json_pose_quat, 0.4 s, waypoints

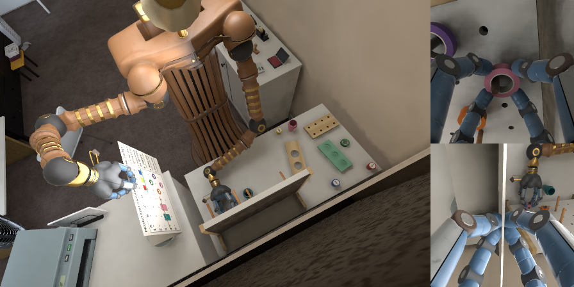R 439 -496 1351, 1 21 -98, 75 65 15, 3, tips 0 -11 178, 12 0 178, 1 12 178, -11 -1 178. L 665 -229 849, 100 -6 3, -1 -54 -84, 44, tips 0 31 179, 31 0 179, 0 -33 178, -32 0 178. Base. Camera 854 -187 2141, -43 7 -90, 48 86 -17
{"right": {"position": [0.439, -0.496, 1.351], "rotation": [0.039, -0.407, -0.907, -0.100], "gripper": 0.003, "thumb": [0.000, -0.011, 0.178], "index": [0.012, 0.000, 0.178], "middle": [0.001, 0.012, 0.178], "ring": [-0.011, -0.001, 0.178]}, "left": {"position": [0.665, -0.229, 0.849], "rotation": [0.325, -0.601, 0.352, -0.640], "gripper": 0.044, "thumb": [0.000, 0.031, 0.179], "index": [0.031, 0.000, 0.179], "middle": [0.000, -0.033, 0.178], "ring": [-0.032, 0.000, 0.178]}, "base": [0.000, 0.000, 0.000]}

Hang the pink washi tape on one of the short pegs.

{"right": {"position": [0.440, -0.496, 1.351], "gripper": 0.000, "thumb": [0.000, 0.004, 0.168], "index": [-0.006, -0.010, 0.167], "middle": [-0.008, -0.007, 0.167], "ring": [0.011, 0.005, 0.164]}, "left": {"position": [0.664, -0.230, 0.849], "gripper": 0.049, "thumb": [0.000, 0.034, 0.179], "index": [0.035, 0.000, 0.179], "middle": [0.000, -0.035, 0.179], "ring": [-0.035, -0.001, 0.179]}}
